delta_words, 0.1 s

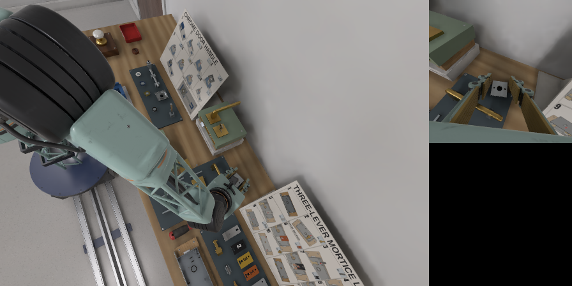R 229 851 217, 49 71 51, 72 1 -70, 55. Base. Camera 891, 13 91 40, 99 -14 0

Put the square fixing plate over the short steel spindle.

R right 2 down 8 away 2 tipaway 0 B500500500
